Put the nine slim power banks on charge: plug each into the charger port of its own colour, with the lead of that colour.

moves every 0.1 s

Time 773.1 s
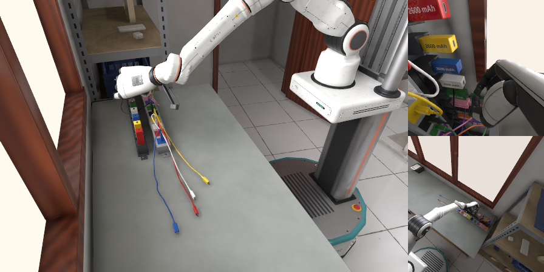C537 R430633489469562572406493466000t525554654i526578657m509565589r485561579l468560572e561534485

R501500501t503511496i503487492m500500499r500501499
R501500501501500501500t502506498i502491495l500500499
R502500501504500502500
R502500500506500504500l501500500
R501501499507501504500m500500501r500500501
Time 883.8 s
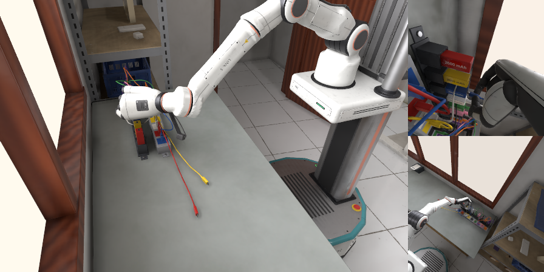C537 R436633468467540585406493466000t525554654i526577657m509564589r486561580l469559572e562544468

hold
R501500500
hold
R501500501
hold
hold
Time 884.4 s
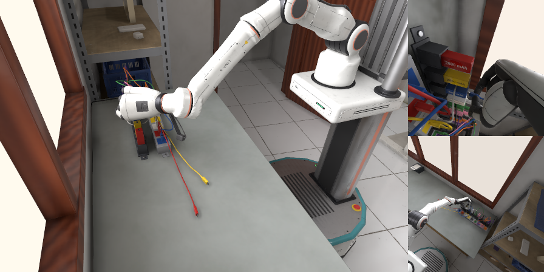C537 R436633467467540585406493466000t524554654i526577657m509564589r486561580l469559572e562545468

R502500501
hold
hold
R502500501
hold
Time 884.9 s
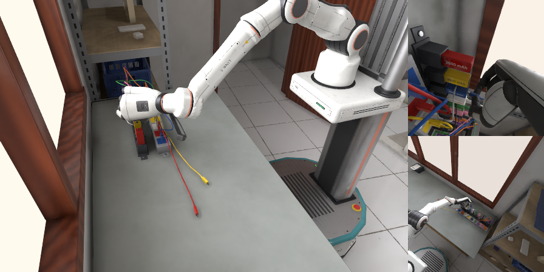C537 R437633467467540585406493466000t525554654i526577657m509564589r486561580l469559572e562545468

hold
hold
R501499501
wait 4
R501500501
hold
hold
R500498502498500499500
R499496503494500498500
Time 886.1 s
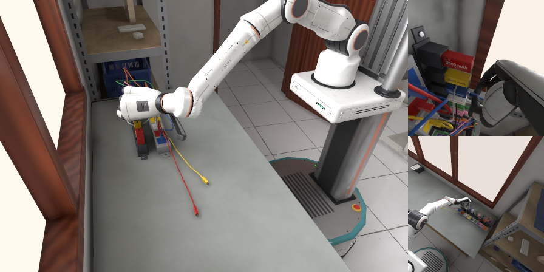C537 R437633467467540585406494466000t525554654i526577657m509564589r486561580l469559572e562544468

R499494504490500497500
R499495505486500496500
R499498505485500495500
R499500505487500496500
R499500503492500498500
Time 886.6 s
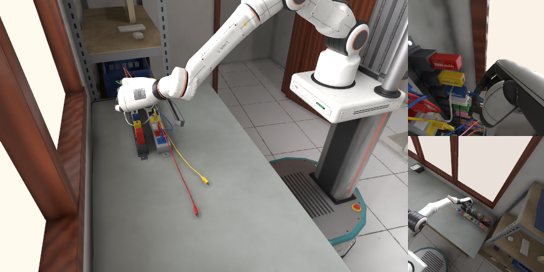C537 R436633469471561574405493468000t525554654i526577657m509564589r486561580l469559572e564537474

hold
R501498501499500500500
hold
hold
R501500501
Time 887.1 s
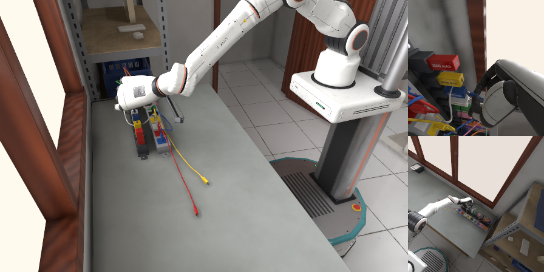C537 R436633469471563572405493468000t525554654i526577657m509564589r486561580l469559572e564536475

R502500501
R502501501
hold
R500501501
R500501501
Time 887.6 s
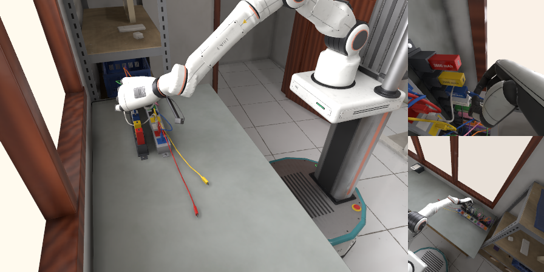C537 R436634469471563572405493468000t525554654i526577657m509564589r486561580l469559572e564536475

hold
hold
hold
R502499499505500502500
R502500498511500503500
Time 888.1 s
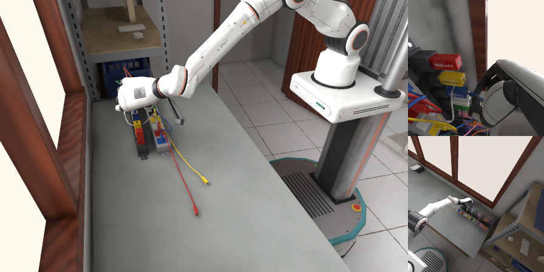C537 R436634469470561574405493468000t525554654i526577657m509564589r486561580l469559572e564537474

R502500496513500504500
R502500496514500505500
R502501497514500505500
R503501497514500504500
R503502497513500504500
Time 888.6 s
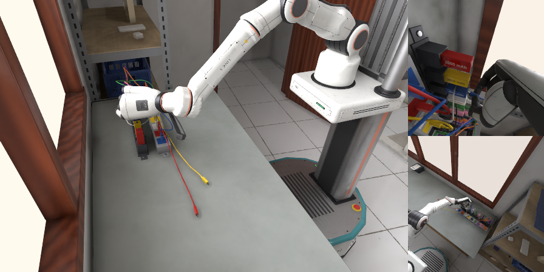C537 R436633468467539586406494466000t525554654i526577657m509564589r486561580l469559572e562545468

R502503498512500504500
R502503498511500504500
R502504499509500504500
R503505499508500504500
R503505500507500503500
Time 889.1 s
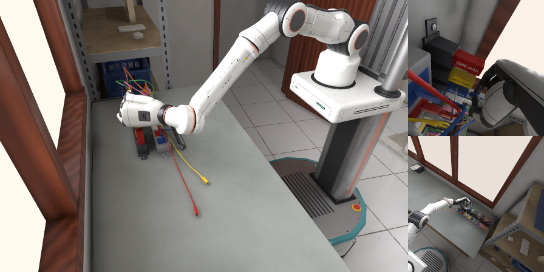C537 R437632466464520591407493465000t524554654i526577657m509564589r486561580l469559572e561554464

R502505500504500502500
hold
hold
R501502503496500497500
R501500505491500495500
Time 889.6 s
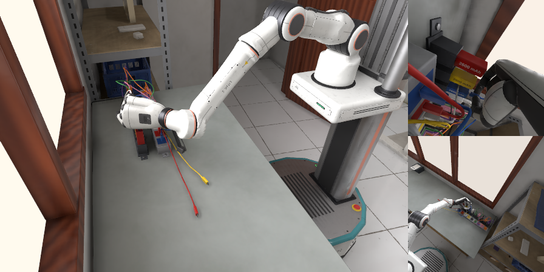C537 R437632466464519592407492465000t524554654i526577657m509564589r486561580l469559572e561555464

R500499506489500495500
R500499506488500495500
R499499505488500495500
R500499504490500496500
R500499503
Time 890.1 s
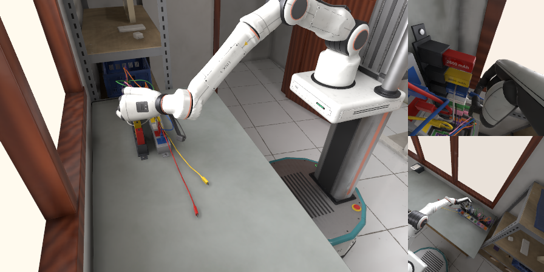C537 R436633468467538586406494466000t524554654i526577657m509564589r486561580l469559572e562545468

hold
hold
hold
hold
R502499501501498501500
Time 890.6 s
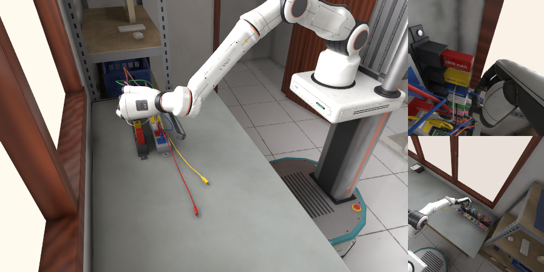C537 R436633468467541585406494466000t525554654i526577657m509564589r486561580l469559572e562545469

R502499501502496502500
R502499501502495502500
R502500501502496502500
R502500501502498501500
R501500501502499501500
